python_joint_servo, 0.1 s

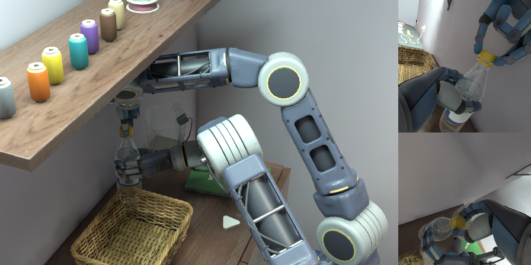R joints 19 29 39 77 -55 79 92, 759 -178 1017, 0 0 -100, 41 -91 0, 24, tips 12 21 104, 20 59 105, 5 57 105, -8 34 50. L joints -26 45 31 94 74 -84 31, 759 -178 928, 93 -22 -29, -23 -97 1, 53, tips 13 -7 104, 18 -72 105, 4 -73 105, -10 -73 102. Torso joints 383. Camera 176 841 1755, 31 -78 -54, -93 -37 2
right.servo_j([0.340, 0.498, 0.677, 1.350, -0.968, 1.375, 1.602])
right.gripper.move(0.024)
right.move_thumb(0.012, 0.021, 0.104)
right.move_index(0.020, 0.059, 0.105)
right.move_middle(0.005, 0.057, 0.105)
right.move_ring(-0.008, 0.034, 0.050)
left.servo_j([-0.451, 0.782, 0.534, 1.643, 1.287, -1.461, 0.539])
left.gripper.move(0.053)
left.move_thumb(0.013, -0.007, 0.104)
left.move_index(0.018, -0.072, 0.105)
left.move_middle(0.004, -0.073, 0.105)
left.move_ring(-0.010, -0.073, 0.102)
torso.move(0.383)

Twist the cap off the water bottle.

right.servo_j([0.397, 0.484, 0.734, 1.387, -0.981, 1.321, 1.541])
right.gripper.move(0.010)
right.move_thumb(0.014, 0.036, 0.100)
right.move_index(0.019, 0.050, 0.103)
right.move_middle(0.005, 0.051, 0.103)
right.move_ring(-0.008, 0.035, 0.048)
left.servo_j([-0.450, 0.784, 0.535, 1.645, 1.289, -1.459, 0.543])
left.gripper.move(0.038)
left.move_thumb(0.015, -0.047, 0.093)
left.move_index(0.017, -0.048, 0.102)
left.move_middle(0.004, -0.060, 0.103)
left.move_ring(-0.010, -0.067, 0.101)
